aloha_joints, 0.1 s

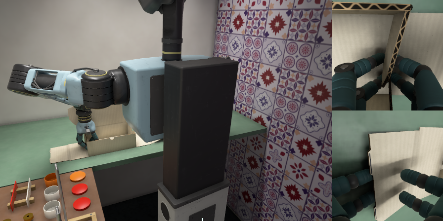R joints 84 50 -120 108 88 -39 -31, 410 -128 6, 3 39 -92, 9 92 39, 32, tips 19 -24 109, 19 24 109, -19 24 109, -19 -24 109. L joints 94 45 -125 101 86 -58 -39, 449 218 16, 1 1 -100, 9 100 1, 0, tips 19 4 129, 19 -10 128, -19 -3 129, -19 10 130. Torso joints 715. Base. Camera -605 391 607, 81 -46 -37, -49 -87 1
[1.633, 0.790, -2.179, 1.759, 1.492, -1.008, -0.679, 0.00, 0.019, 0.004, 0.129, 0.019, -0.010, 0.128, -0.019, -0.003, 0.129, -0.019, 0.010, 0.130, 1.473, 0.877, -2.086, 1.886, 1.538, -0.674, -0.537, 0.29, 0.019, -0.024, 0.109, 0.019, 0.024, 0.109, -0.019, 0.024, 0.109, -0.019, -0.024, 0.109, 0.715, 0.000, 0.000, 0.000]

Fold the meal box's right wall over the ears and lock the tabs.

[1.602, 0.780, -2.187, 1.738, 1.489, -0.981, -0.687, 0.00, 0.022, 0.001, 0.129, 0.019, 0.007, 0.119, -0.019, 0.011, 0.122, -0.019, -0.009, 0.122, 1.475, 0.841, -2.074, 1.881, 1.528, -0.682, -0.495, 0.29, 0.019, -0.025, 0.109, 0.019, 0.024, 0.109, -0.019, 0.024, 0.109, -0.019, -0.025, 0.110, 0.713, 0.000, 0.000, 0.000]
